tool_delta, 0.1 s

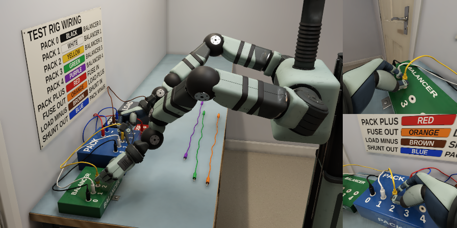R -172 571 1137, -23 68 -70, -96 -3 28, 2, tips 13 28 105, 13 47 105, 5 38 54, -8 36 48. L -217 607 907, -72 66 22, 28 -1 96, 0, tips 13 -31 105, 14 -50 105, 6 -38 54, -9 -36 48. Base. Camera 678, 0 40 92, 100 -1 0

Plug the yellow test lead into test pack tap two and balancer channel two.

R496500504500499500498t500514496i502488495m500500500r500501499 L497500504500499500500t500487495i502513495m500500500r500500500 B500500500
